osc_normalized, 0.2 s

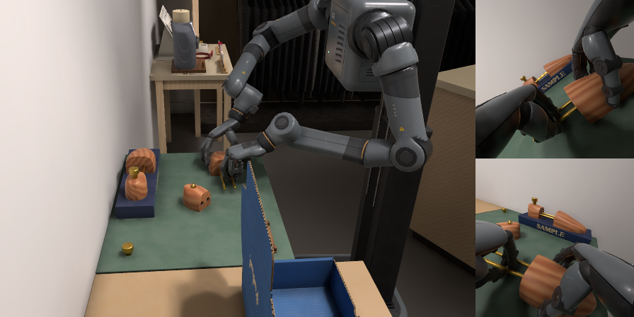R 464 42 29, -6 42 -91, 99 14 0, 78, tips 17 0 124, 28 94 125, 6 94 125, -17 93 121. L 435 144 26, 27 5 -96, -95 -14 -27, 3, tips 16 -37 124, 24 -56 125, 6 -56 125, -14 -42 56. Base. Camera 475 1337 703, -4 -89 -46, -100 4 2

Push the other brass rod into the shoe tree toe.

[0.000, 0.000, 0.000, 0.000, 0.000, 0.000, -0.32, 0.000, 0.000, 0.000, 0.000, 0.000, 0.000, 0.000, 0.000, 0.000, 0.000, 0.000, 0.000, 0.003, -0.009, 0.001, 0.000, 0.000, 0.000, 1.00, 0.000, 0.000, 0.000, 0.000, 0.000, 0.000, 0.000, 0.000, 0.000, 0.000, 0.000, 0.000, 0.000, 0.000, 0.000]
